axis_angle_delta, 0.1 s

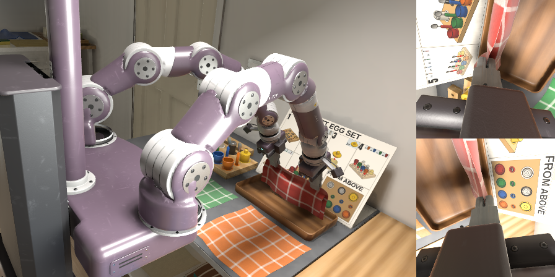R 643 -171 930, 44 0 -90, 90 0 44, 2. L 642 -2 930, 45 0 -89, -89 0 -45, 2. Base. Camera -264 -609 1474, 62 66 -42, 76 -64 11

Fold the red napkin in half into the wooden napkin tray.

right position: 0.9 0.0 1.6; rotation: 0.03 -1.00 0.00 1.4
left position: 0.9 0.0 1.7; rotation: 0.03 -0.94 0.35 1.4; gripper: 0.2
